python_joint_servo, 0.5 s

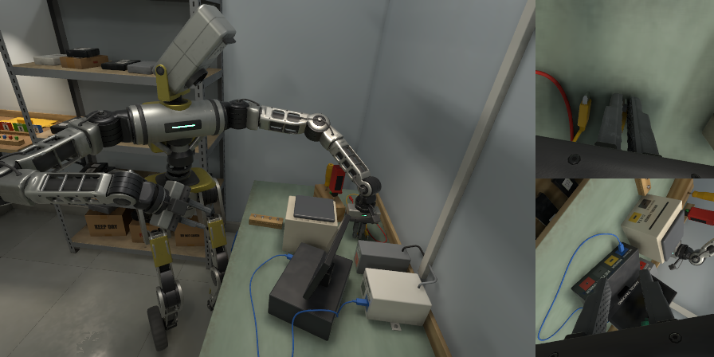R joints 78 53 -80 113 -65 50 -158, 408 -49 239, 1 79 -61, -44 55 71, 33. L joints 85 58 -122 55 -70 60 -45, 466 520 16, 0 0 -100, -60 -80 0, 8. Torso joints 417. Base. Camera 1020 -239 697, -75 47 -47, 51 86 5
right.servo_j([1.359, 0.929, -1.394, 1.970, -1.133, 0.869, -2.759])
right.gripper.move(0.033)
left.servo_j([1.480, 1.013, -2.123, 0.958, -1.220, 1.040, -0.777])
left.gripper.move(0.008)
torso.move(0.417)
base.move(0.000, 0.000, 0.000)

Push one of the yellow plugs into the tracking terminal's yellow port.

right.servo_j([1.358, 0.929, -1.393, 1.969, -1.132, 0.869, -2.761])
left.servo_j([1.628, 1.000, -2.090, 0.979, -1.213, 1.245, -0.634])
left.gripper.move(0.000)
